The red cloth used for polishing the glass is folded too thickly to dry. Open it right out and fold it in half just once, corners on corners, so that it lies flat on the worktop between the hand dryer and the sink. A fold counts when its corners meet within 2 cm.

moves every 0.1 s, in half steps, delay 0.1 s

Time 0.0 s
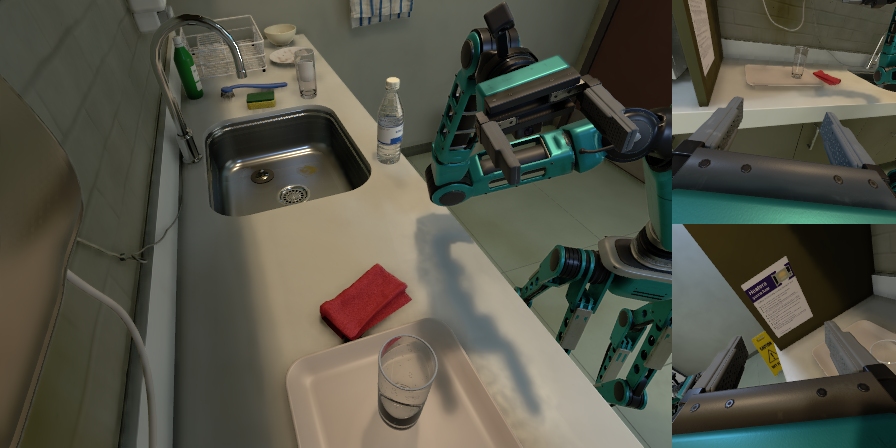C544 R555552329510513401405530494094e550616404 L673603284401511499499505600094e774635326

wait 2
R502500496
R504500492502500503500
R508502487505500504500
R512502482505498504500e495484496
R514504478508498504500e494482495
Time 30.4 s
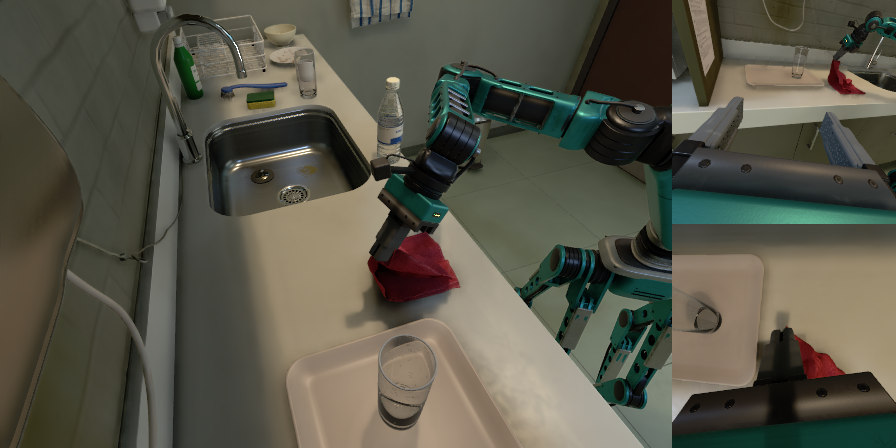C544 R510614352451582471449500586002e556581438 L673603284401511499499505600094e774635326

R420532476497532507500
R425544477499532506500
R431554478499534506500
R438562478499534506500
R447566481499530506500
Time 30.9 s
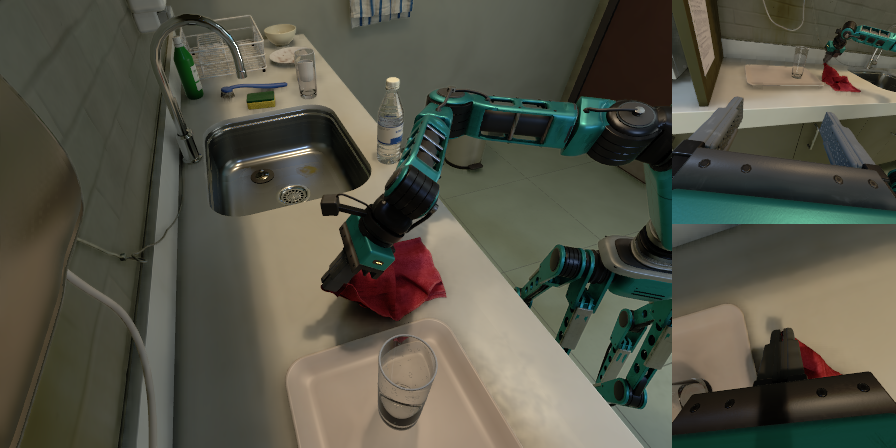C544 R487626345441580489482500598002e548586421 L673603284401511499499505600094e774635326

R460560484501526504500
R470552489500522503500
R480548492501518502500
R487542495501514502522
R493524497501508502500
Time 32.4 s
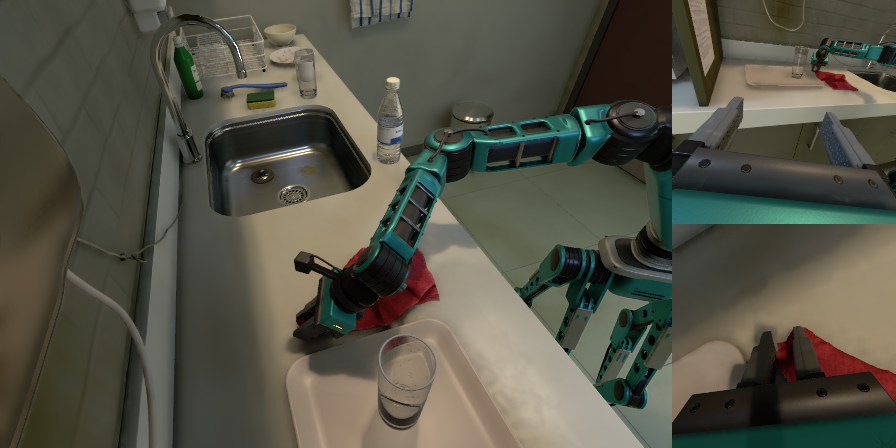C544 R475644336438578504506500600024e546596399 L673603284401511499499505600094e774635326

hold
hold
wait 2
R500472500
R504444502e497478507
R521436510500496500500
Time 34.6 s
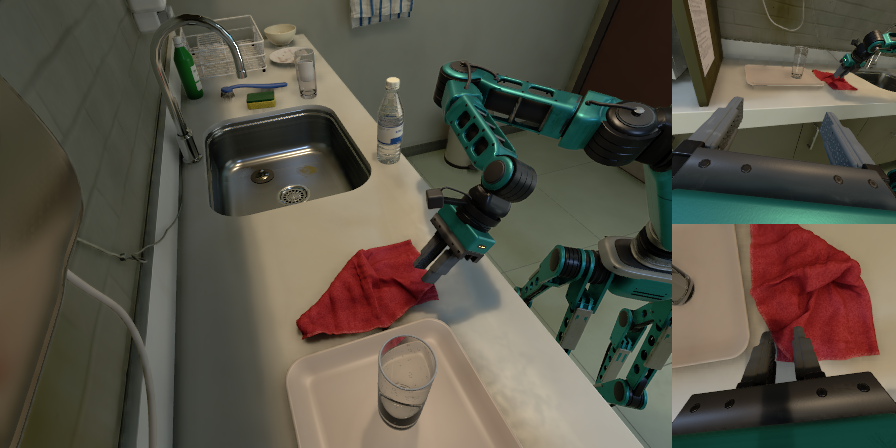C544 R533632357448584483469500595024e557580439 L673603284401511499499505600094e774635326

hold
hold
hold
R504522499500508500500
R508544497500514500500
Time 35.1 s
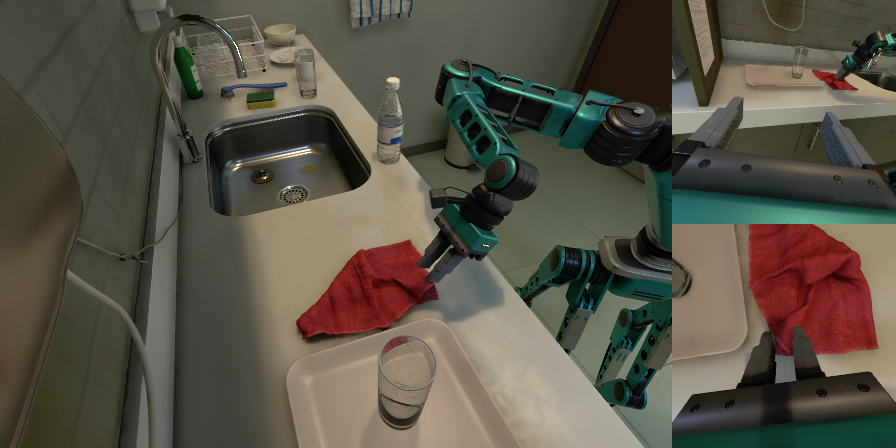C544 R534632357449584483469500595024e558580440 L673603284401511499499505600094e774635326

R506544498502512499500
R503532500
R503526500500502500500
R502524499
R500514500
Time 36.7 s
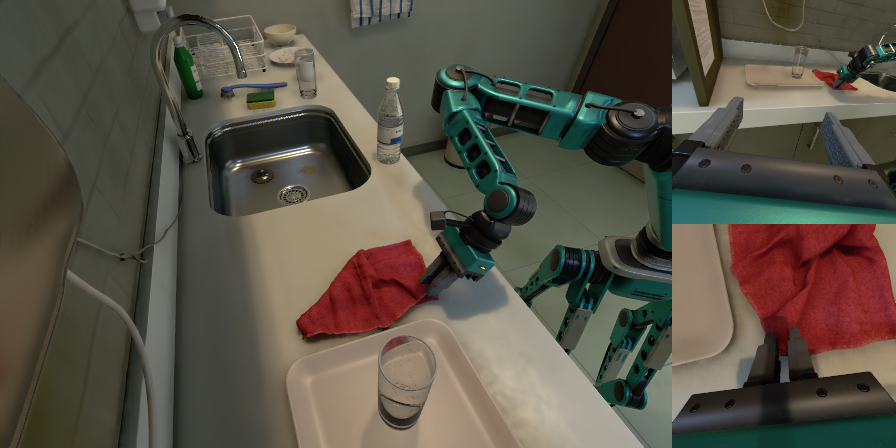C544 R535644357448585488477500597015e555581435 L673603284401511499499505600094e774635326

hold
R500500500500500500497
hold
R500500500500500500497
hold
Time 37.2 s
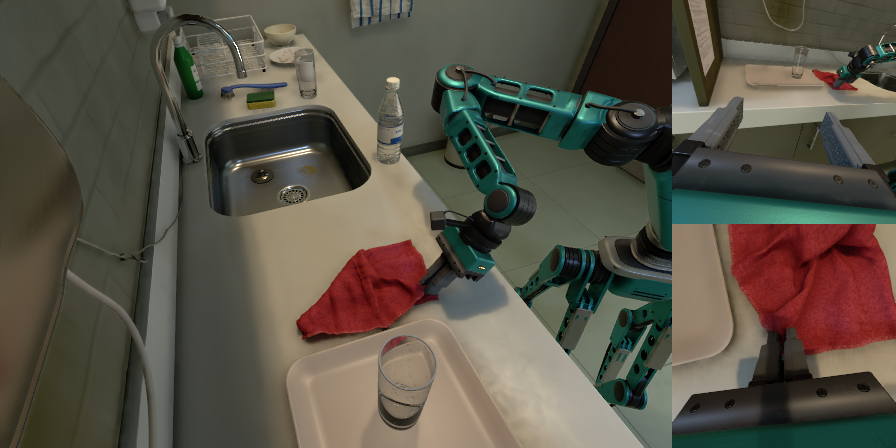C544 R535644357448585488477500597009e555581435 L673603284401511499499505600094e774635326

R500500500500500500497
hold
R500496500
R495474503500500500507
R490452507
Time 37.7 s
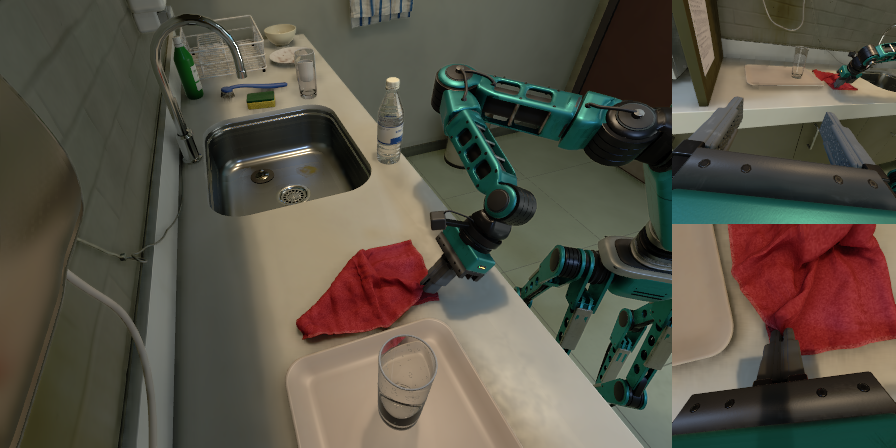C544 R535644357448585488477500597002e555581435 L673603284401511499499505600094e774635326

R489444508
R490450507e508504514
R493470505
hold
hold
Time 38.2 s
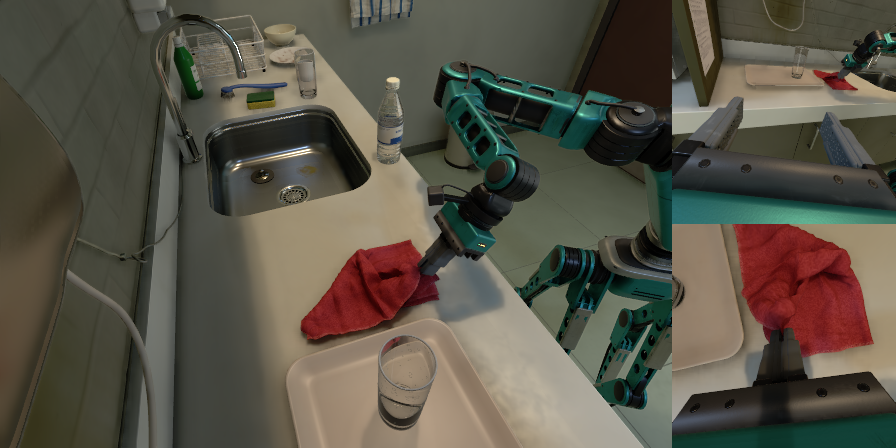C544 R533631359448585488476500597003e557581439 L673603284401511499499505600094e774635326

hold
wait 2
R483478507
R463456516498498501500
R452446522
R447446525500498503500
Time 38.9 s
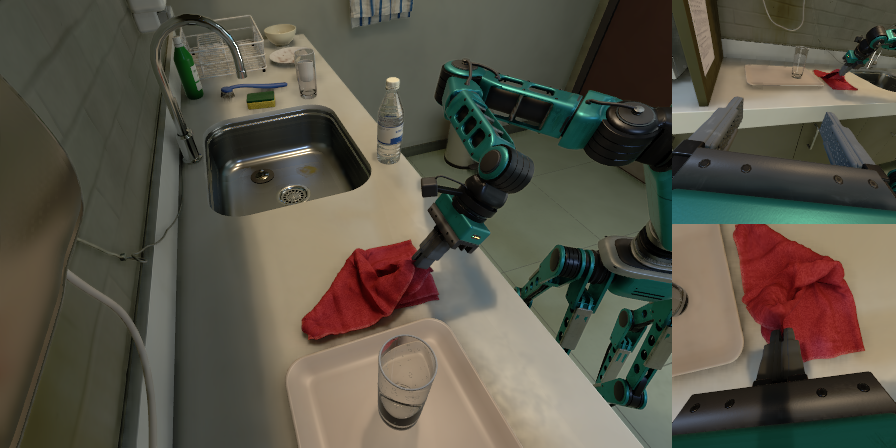C544 R529627360448584487476500597003e558580441 L673603283401511499499505600094e774635326

R439452528
R432460533498498504500
R429468535e513504518
R428476536499498506500
R426482537
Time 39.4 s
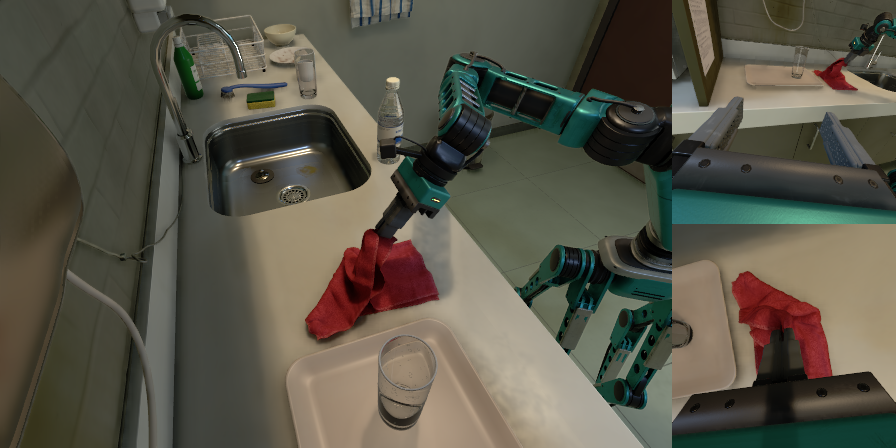C544 R512615368447583485474501597003e562580446 L673603284401511499499505600094e774635326

R427484539501500504500
R427488539499498506500
R426496537
R426508537498498504500e495512496
R428518536498498504500
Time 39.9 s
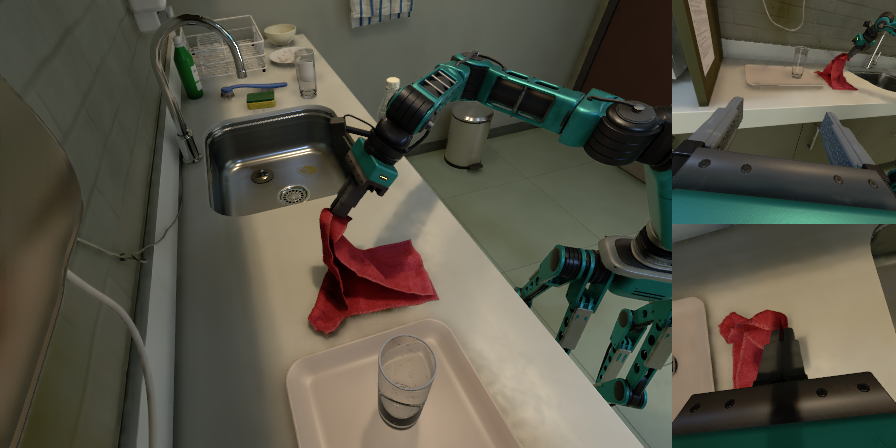C544 R491611379444581484473500596003e563579447 L673603284401511499499505600094e774635326

R429522538499498506500
R430526539
R432530535501498504500
R434534534499498506500
R438542534
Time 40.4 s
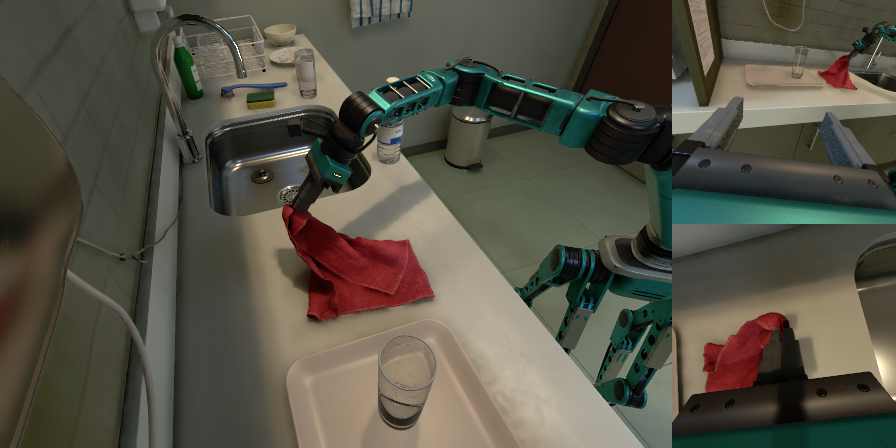C544 R471618389441579482471500596003e561582445 L673603284401511499499505600094e774635327

R441548531498498504500
R446554528
R454558525500498503500
R465552520
R475544513e489518481
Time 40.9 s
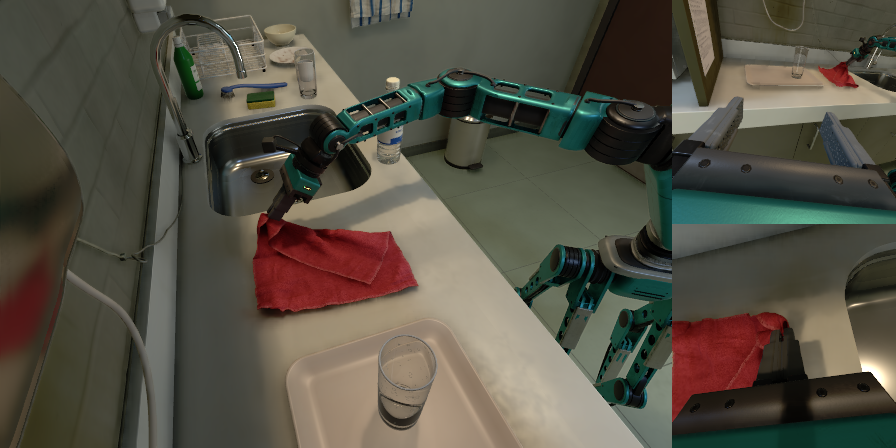C544 R457630396440577480469500595003e556584438 L673603284401511499499505600094e774635327

R482540510
R486536508
R492522506498500501500
hold
hold
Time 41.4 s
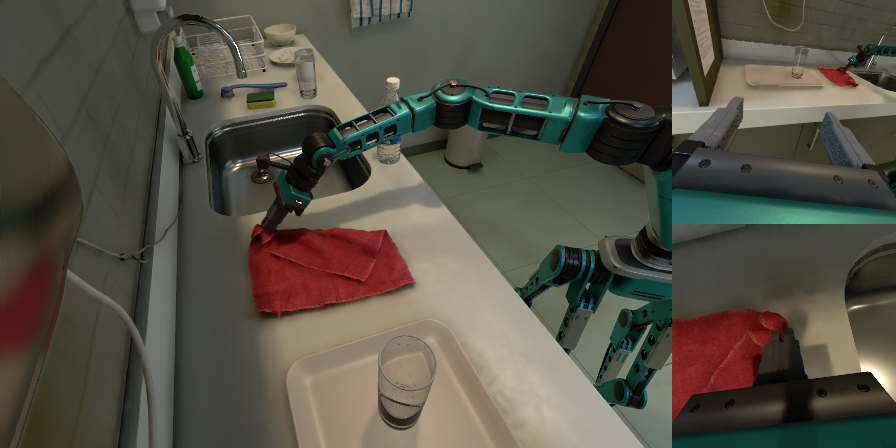C544 R451641400439576479469501595003e554588434 L673603284401511499499505600094e774635326

hold
R477496509501510502500
R454492518502520506500
R445494519501524512500
R449500521500524517500
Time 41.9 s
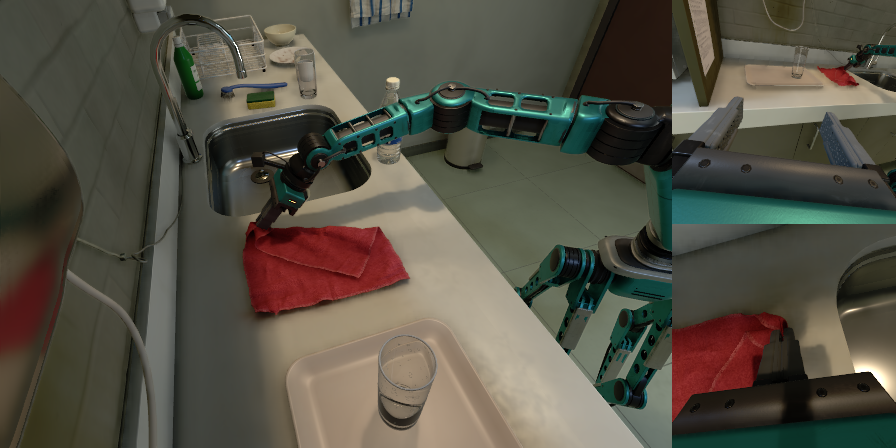C544 R446640402436575484476500597003e551588429 L673603284401511499499505600094e774635326

R457504518498520521500
R468508513496516522521
R483506507498508514500
R495502503499502506500
hold
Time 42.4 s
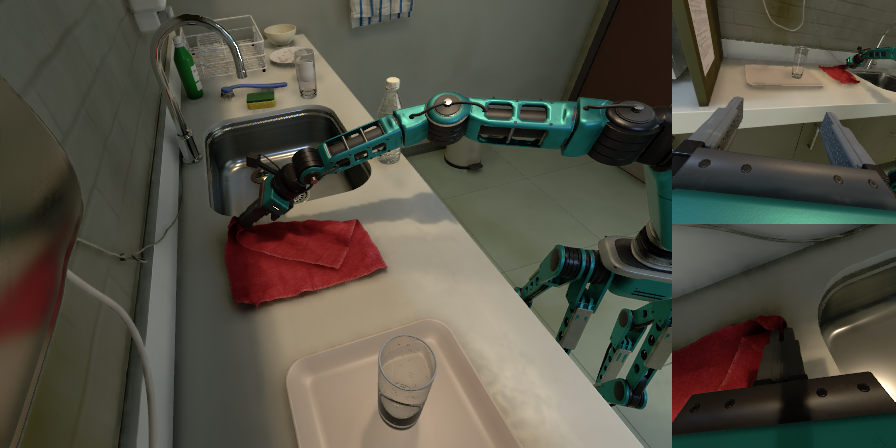C544 R436642406423564494492499600004e549589422 L673603284401511499499505600094e774635326

hold
hold
R500500503
R496502512501500504500
R494504519500500510500
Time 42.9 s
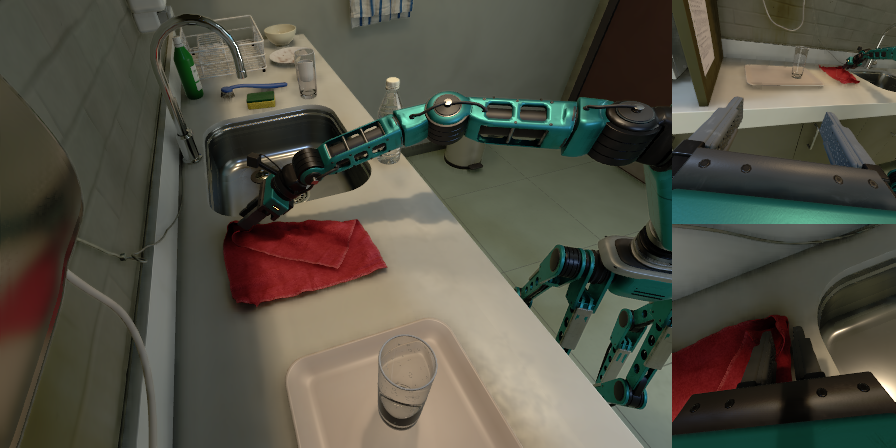C544 R436641406423563494492500600024e549589422 L673603284401511499499505600094e774635326

R494506523498500511500
R493504522500500510500
R498502514
R500500503500500503500
hold
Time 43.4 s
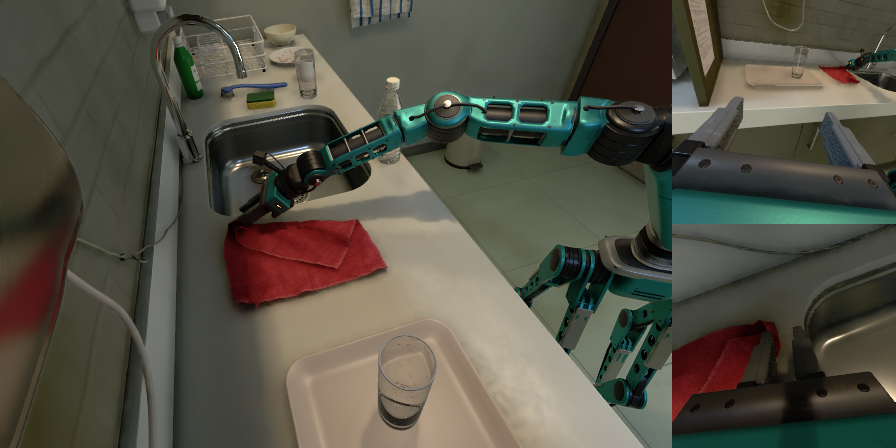C544 R434643411418557494492499600024e549589423 L673603284401511499499505600094e774635326

hold
R500472500
R503444498
R516440491501494494500
R528454481502486489500
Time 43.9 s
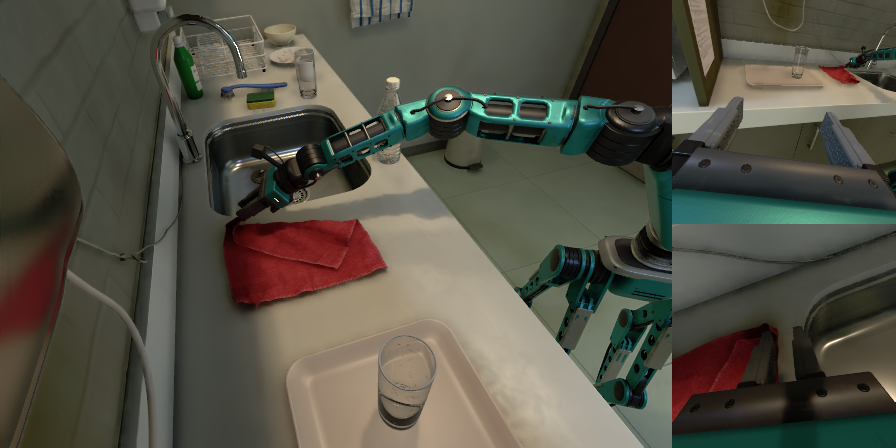C544 R435637411417556494492499600024e550588427 L673603284401511499499505600094e774635326

R541472471504478485500e519496541
R551486464505472482500
R556492461505470482500
R557494460506470481500
R556494461505470479500
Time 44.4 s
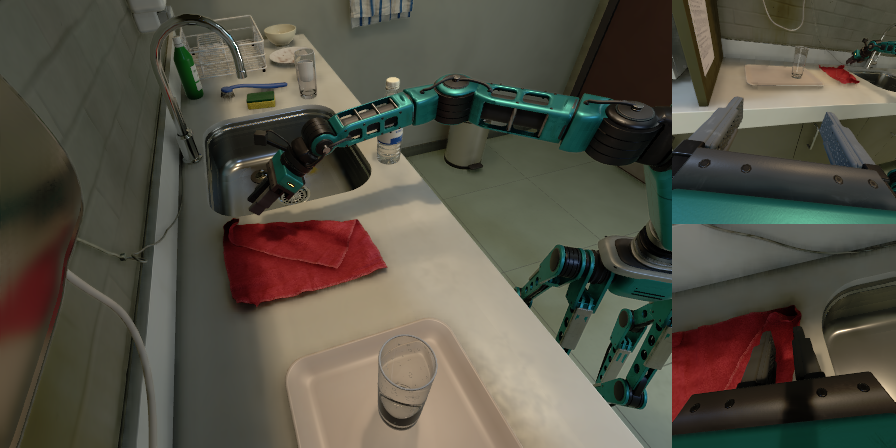C544 R445629404427566482474498597024e555586437 L673603284401511499499505600094e774635326

R556498461505470479500
R561504458504470485500
R564508455504468492500e514506524
R567512456502466496500
R567514456502464496500
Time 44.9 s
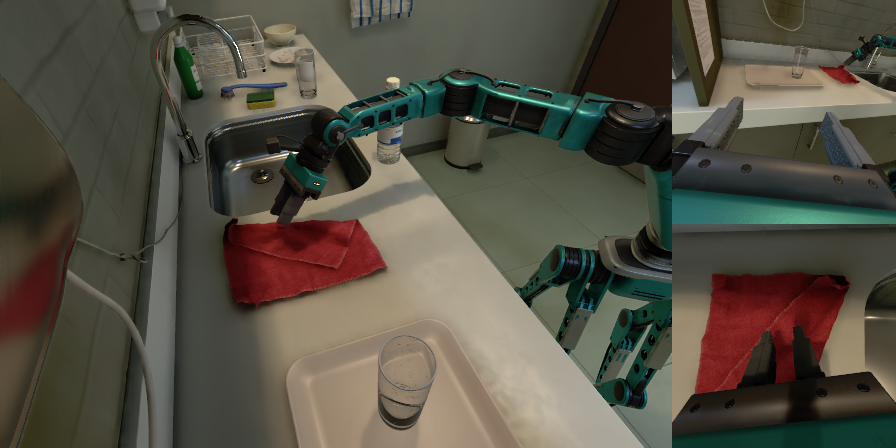C544 R463629392447578466445499583024e558585442 L673603284401511499499505600094e774635326

R567516456502464496500
R567516453502466496500
R566516454500466497500
R567516456500466497503e508512511
R560514460503468498500
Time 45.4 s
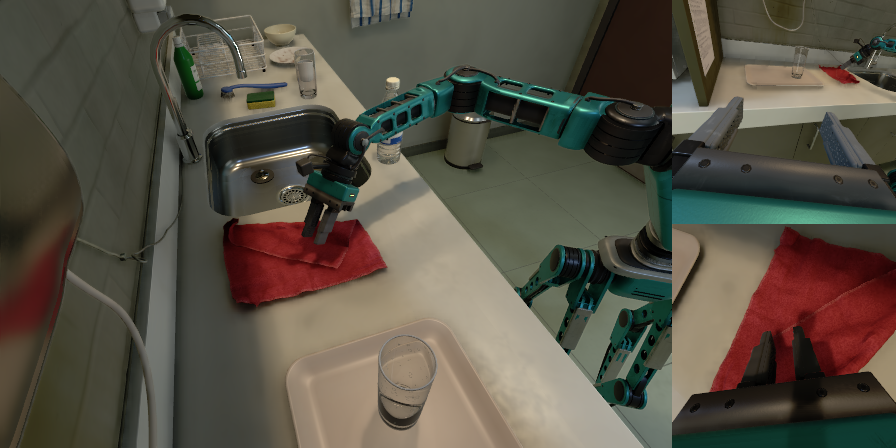C544 R481633379463580452421499561024e562586447 L673603284401511499499505600094e774635326

R548510467503474498500
R528506481500486497500
hold
hold
hold
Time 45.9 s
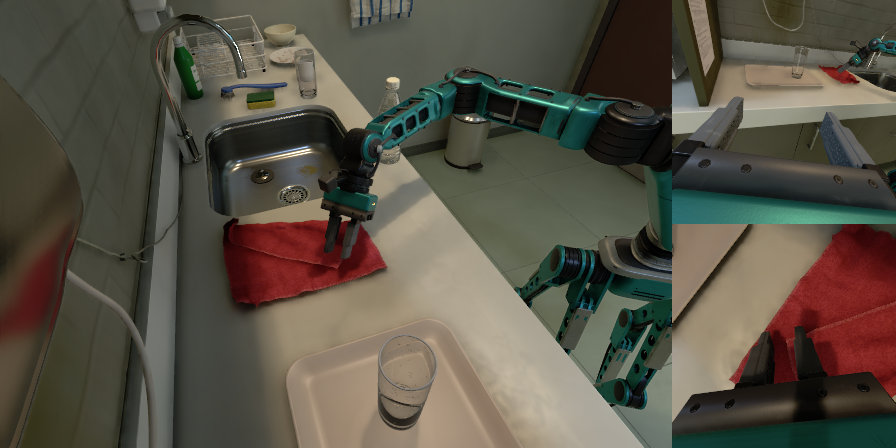C544 R492635372473581448411500545027e563587448 L673603284401511499499505600094e774635326

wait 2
R500518503499496498500
R499536506497492495500
R498536504497494495500
R497526502
R500522503
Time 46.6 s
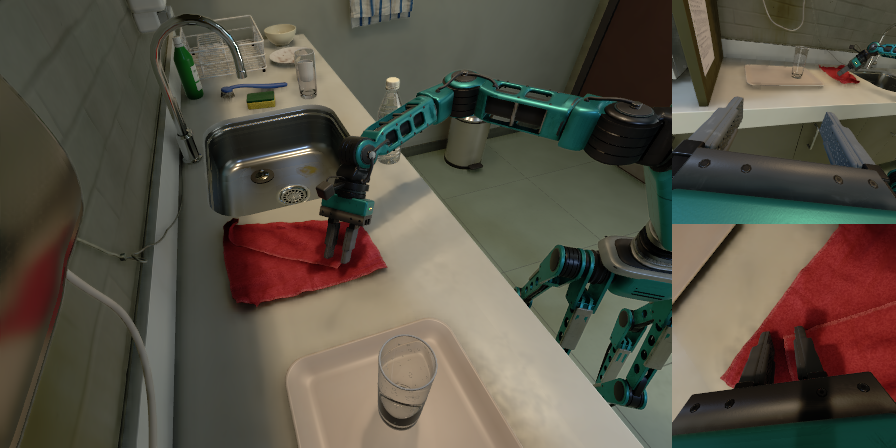C544 R491641373478581445409503542027e562589447 L673603284401511499499505600094e774635326

R501520502
R500512500
hold
hold
R500502500500498500497
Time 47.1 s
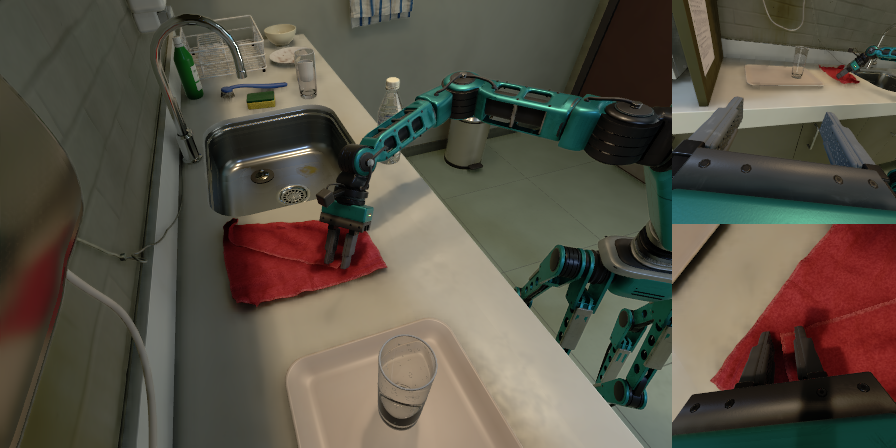C544 R491645373478581445409503542027e562589447 L673603284401511499499505600094e774635326

hold
hold
R500500500500500500497
hold
R500502500500500500497
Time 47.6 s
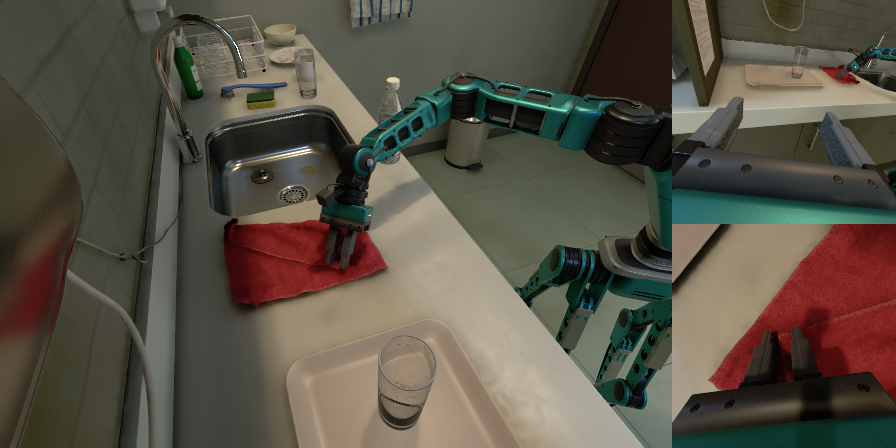C544 R491645373478580445409503541021e562589447 L673603284401511499499505600094e774635326

hold
R500500500500500500497
hold
R500500500502500499497
hold
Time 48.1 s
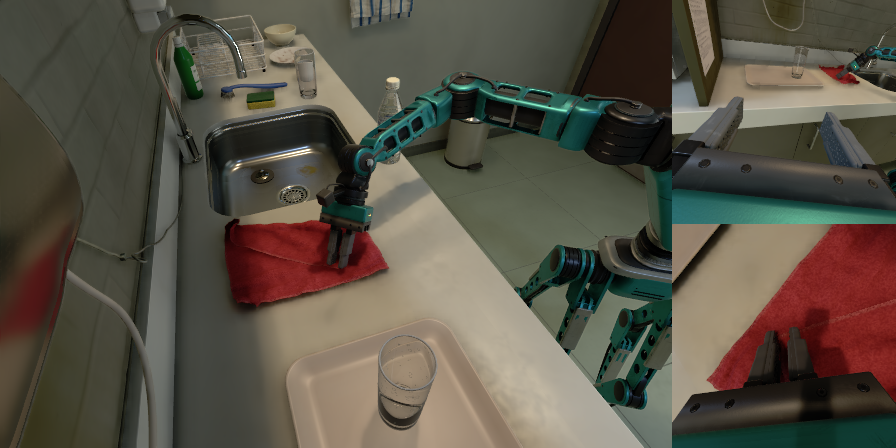C544 R491645373478580445409503541012e562589447 L673603284401511499499505600094e774635326

R500502500500500500497
hold
R500500500500500500497
hold
R500502500500500500497
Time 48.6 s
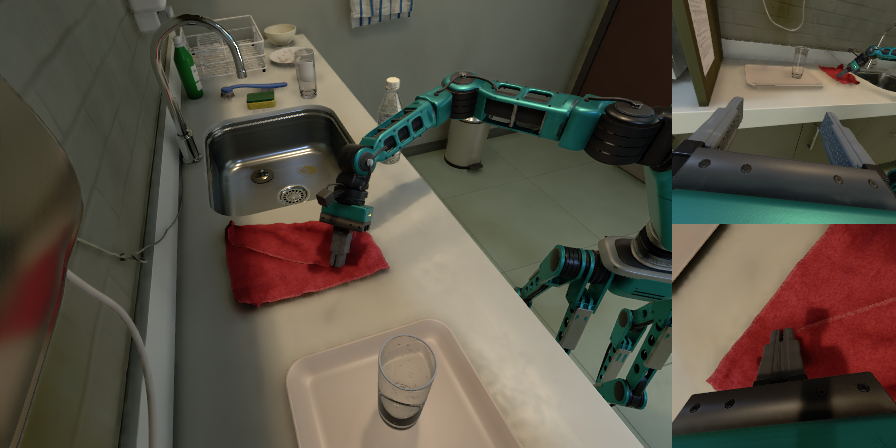C544 R491645373478581445409503541003e562589447 L673603284401511499499505600094e774635326

hold
hold
R503490498
R512472496
R514468495500500500507
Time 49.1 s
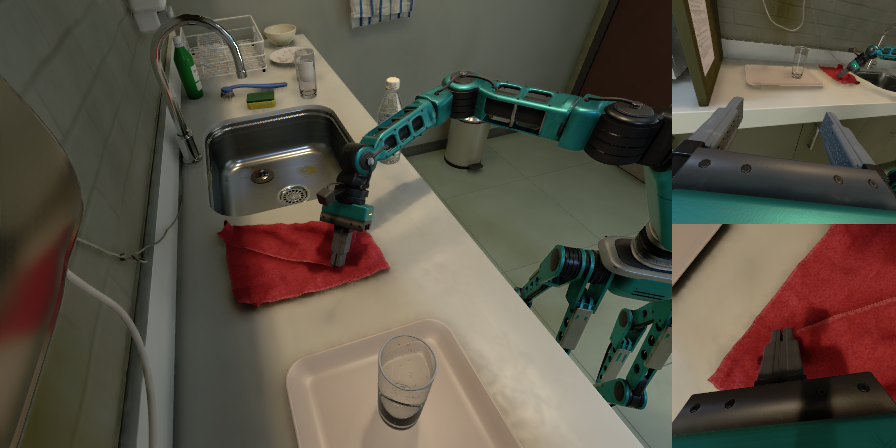C544 R492644373478581445409503541001e562589447 L673603284401511499499505600094e774635326

R506482498
R502496499e498504501
Re500506500
hold
hold
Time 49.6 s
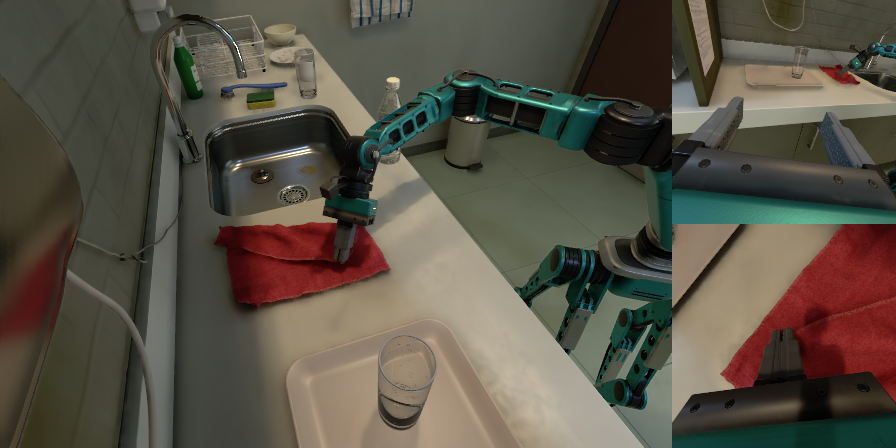C544 R493640373478581445409503541002e563589448 L673603284401511499499505600094e774635326

hold
R524500488502504499500
R548500478502508499500
R563500475503508500500e519484521
R567500473503508500500e518484519
R567502473503510498500e512482511
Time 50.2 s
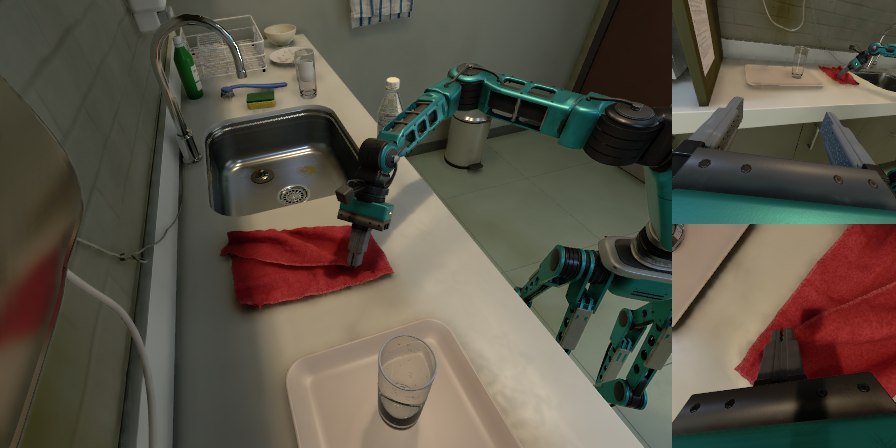C544 R502640369476582447411502545002e566586451 L673603284401511499499505600094e774635326

R567502473503510498500e507486507
R567500473504508499500
R564500473503508500500
R559504476502508499500
R548500478502508499500
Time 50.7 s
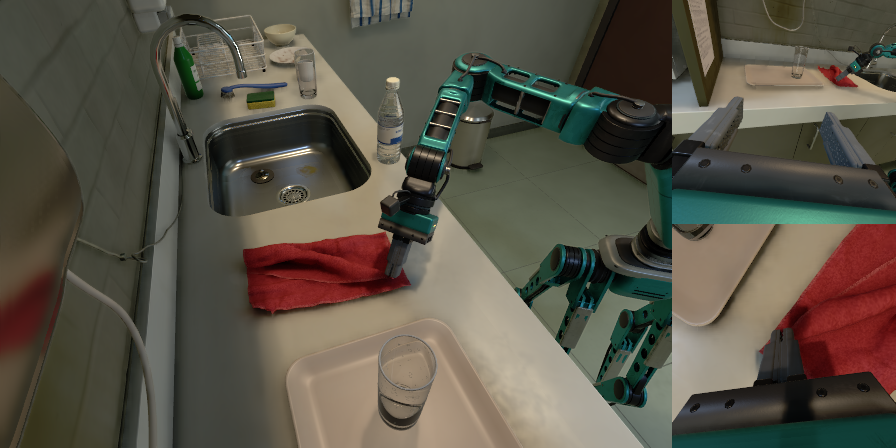C544 R520640362471583453415501552002e568582453 L673603284401511499499505600094e774634327

R528500488
hold
hold
R500500500
hold
R500498503500502500500
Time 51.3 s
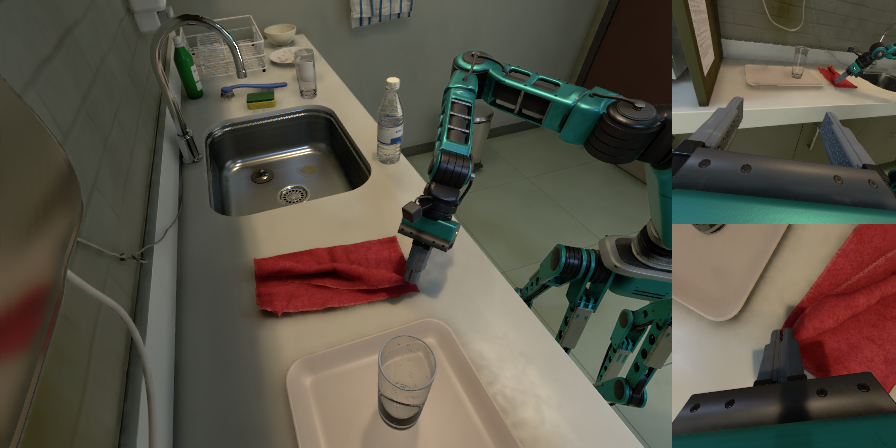C544 R527640359470584454417501555002e567581452 L673603284401511499499505600094e774634327

R492478513502510499500
R484454526502522499500
R480440534500528500500
R478432538501532502500e516496513
R474432540501534502500e512502511
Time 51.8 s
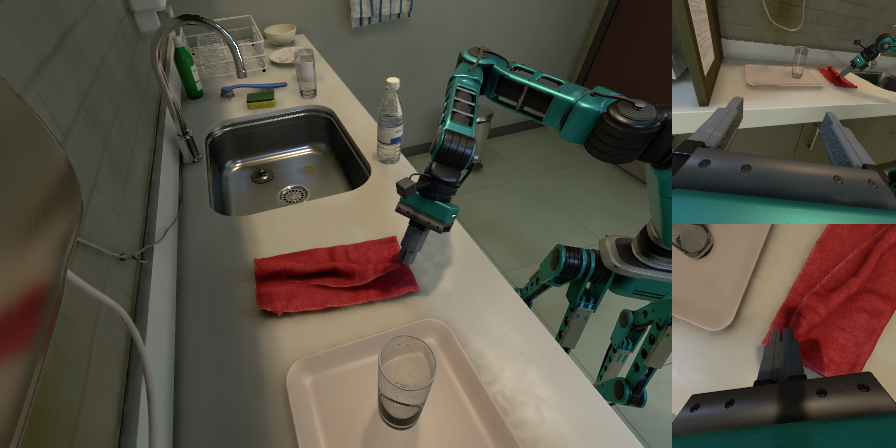C544 R524630365463584460427500569002e570579455 L673603284401511499499505600094e774634327

R472434544500534500500e511498509
R467436547500534500500
R467442550500534500500
R465446551500532503500
R463446552500532503500
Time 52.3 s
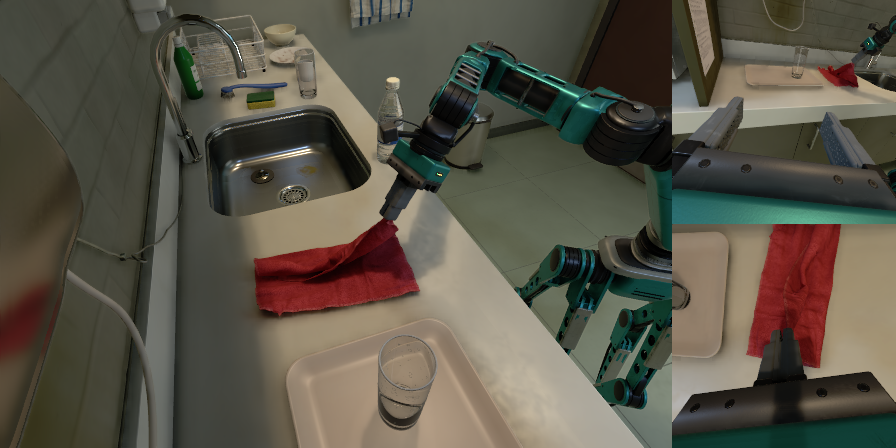C544 R515612377452584474453500588002e573578457 L673603284401511499499505600094e774635326

R465450554500534503500
R466458556501534502500
R474478557501534502500
R482500559500534500500e516496513
R494526561500534500500e521502517
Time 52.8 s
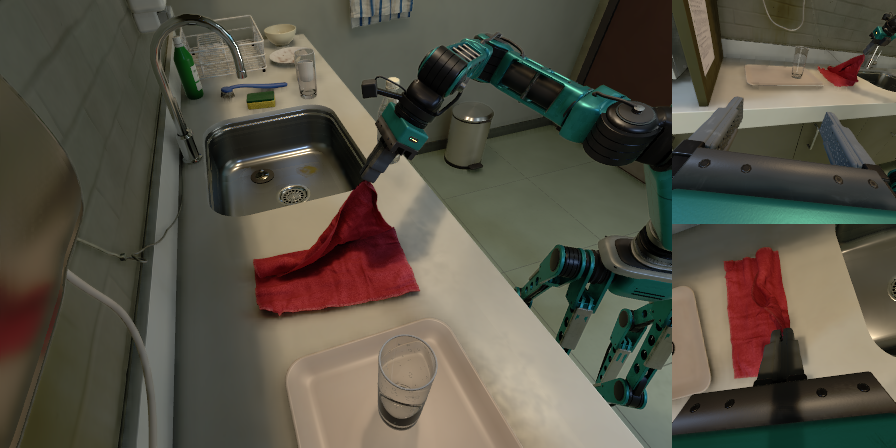C544 R507602391446583489480500598002e575574458 L673603284401511499499505600094e774635326

R502546562500534500500e530502523
R508554560500532500500e528504519
R511556561500532500500
R512560560500534500500
R513560557500534500500
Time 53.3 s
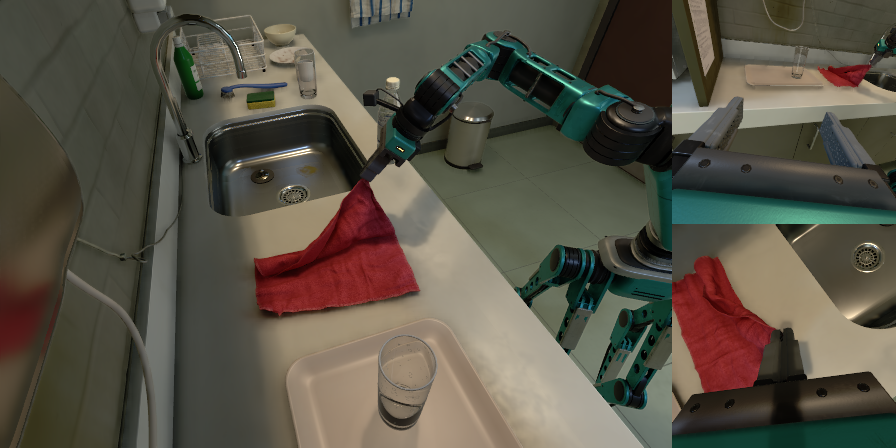C544 R508615410445583508514500599002e582575463 L673603284401511499499505600094e774635326

R516560555502532499500
R518562553500532497500
R518560551499532498500
R517556545500530500500e507514507
R514548534500524500500
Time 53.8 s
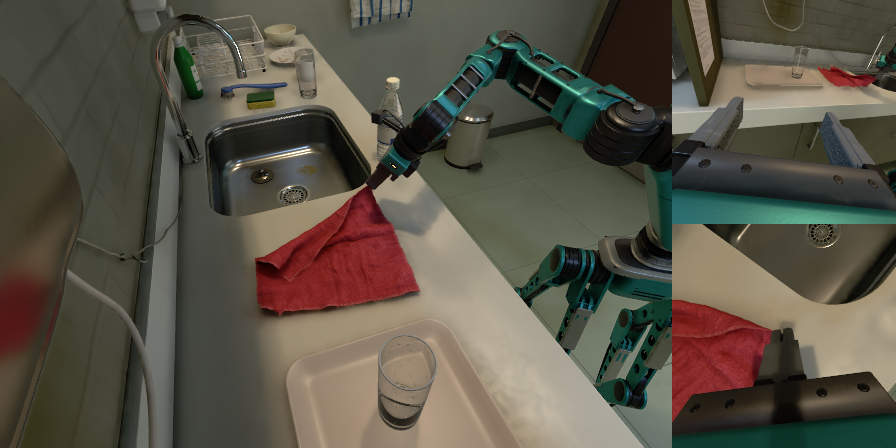C544 R512632424450583524544500590002e587575466 L673603284401511499499505600094e774635326

R511542526500520500500
R510538522500518500500
R508534519502516499524
R505522511502510499500
hold
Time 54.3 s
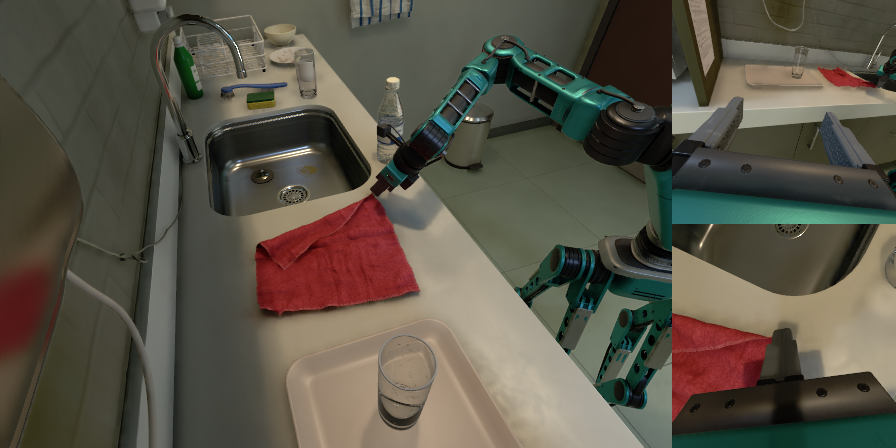C544 R515643431456583533559500581000e587578466 L673603284401511499499505600094e774635326

R500500500
hold
hold
R501500502
R508502511
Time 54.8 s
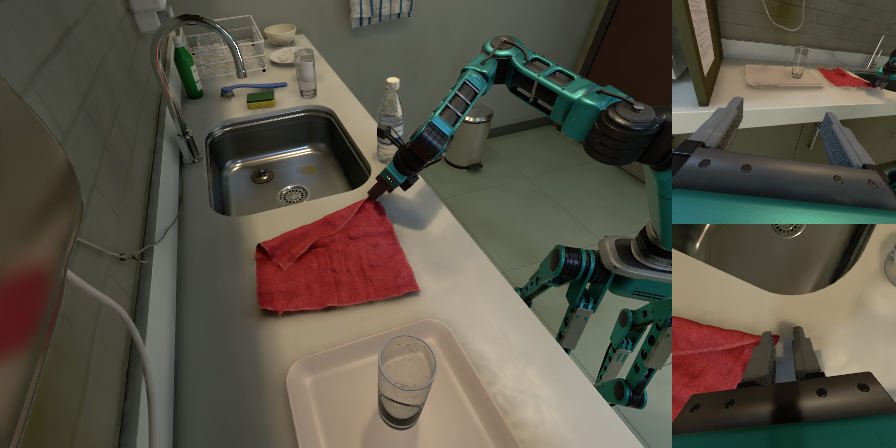C544 R515643431456583533560500580024e587578466 L673603284401511499499505600094e774635326

R515504521
R518504526
R518504526
R510502518
hold
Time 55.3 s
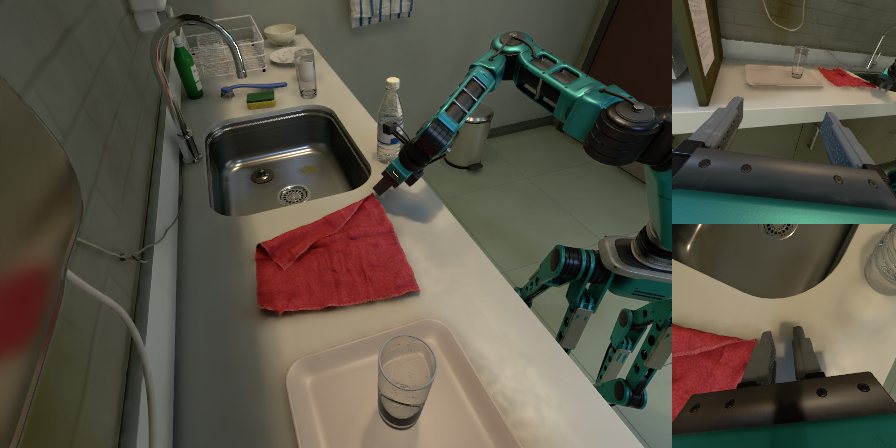C544 R519644437456583533560500580024e592577469 L673603284401511499499505600094e774635326

R500502500
hold
R500498500
R500490500
R500482500e508500504
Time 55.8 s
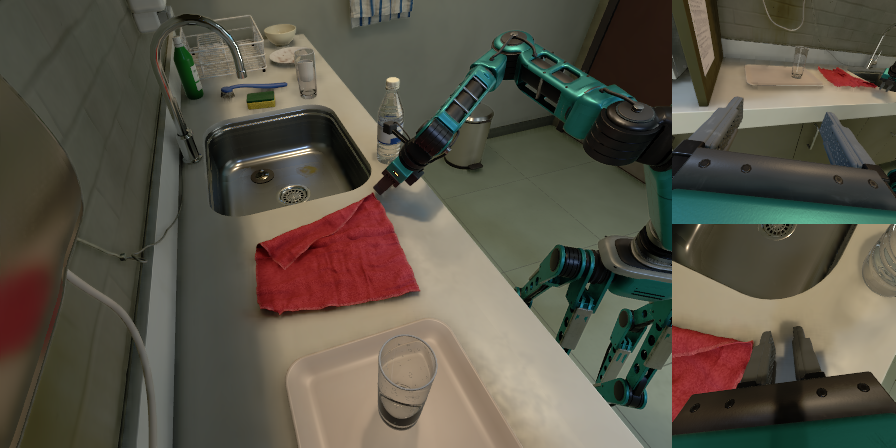C544 R519644437456583533560500580024e593577469 L673603284401511499499505600094e774635326

R500478500
R500476500
R498476501e501436487
R499476498500500500505e490380461
R493472480500492500500e489398459
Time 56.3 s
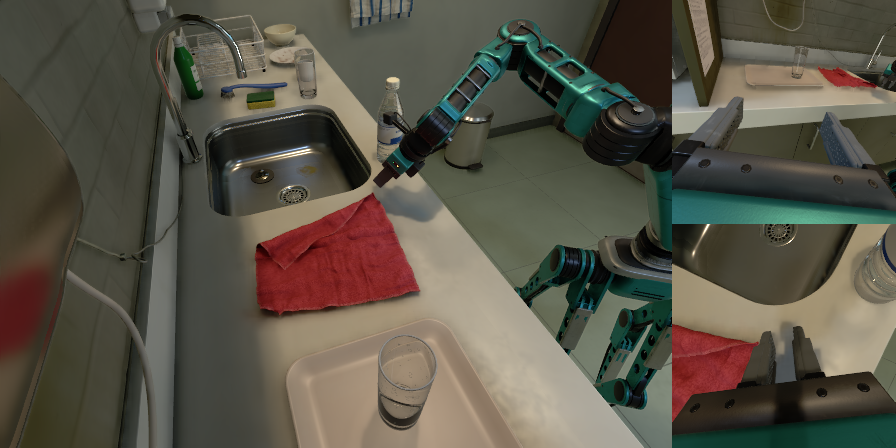C544 R519638437456583533560500580024e594571468 L673603284401511499499505600094e774635326

R485468457498482501514e488456476
R475474440498474501500
R470486426500468500510
R467492418500464500500
R466492416500464500508
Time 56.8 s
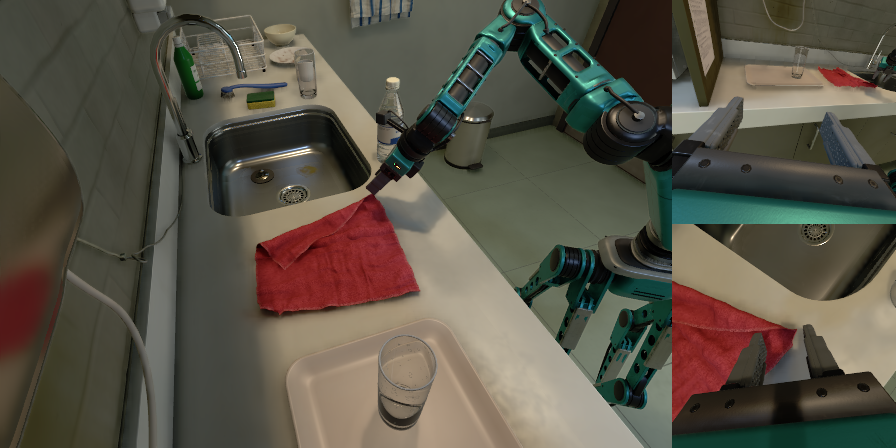C544 R514632422450583522541500591046e588558461 L673603284401511499499505600094e774635326

R465492419500464503500
R468494420500464503500
R469502421500466500500
R469512424500466500500
R468520427500464503500
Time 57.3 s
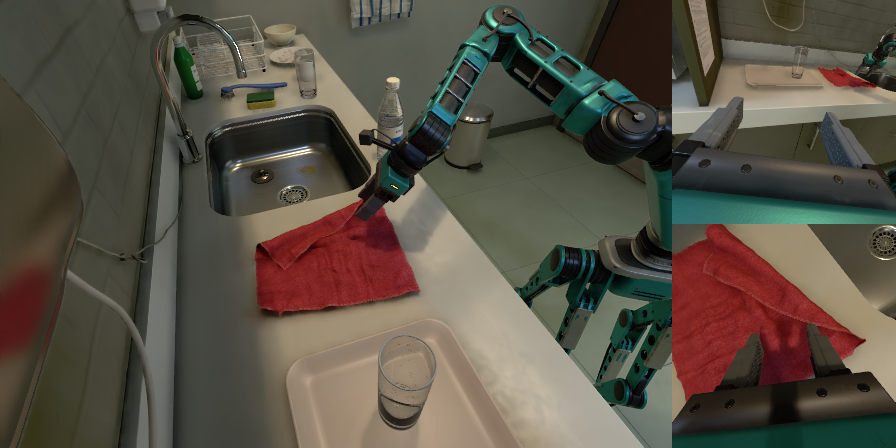C544 R505631400445583505508500600054e577561455 L673603284401511499499505600094e774635326

R471524427498464504503e463528479
R472526429500466503500e462532478
R472524429500466503500e463526472
R477524443500470503500
R484524460498478501500
